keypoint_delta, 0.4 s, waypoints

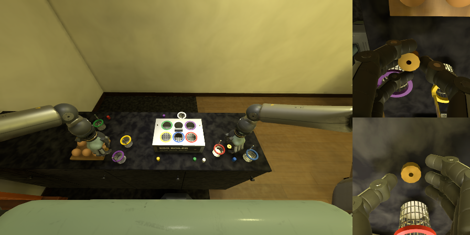R 344 699 325, 1 100 0, 40 -1 -91, 36, tips 0 -28 145, 23 26 146, 0 26 147, -23 26 147. L -404 646 277, 0 100 0, 7 0 100, 22, tips 0 18 144, 23 -3 145, 0 -22 147, -23 -3 145. Base. Head 0 52. Camera 1613, 0 78 62, 100 0 0

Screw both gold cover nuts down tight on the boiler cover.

R501514500505499487493500513t500507500i500493500m500492500r500492500 L544440524491499484507499513t500496499i500500500m500507498r500500500 B500500500 E500500
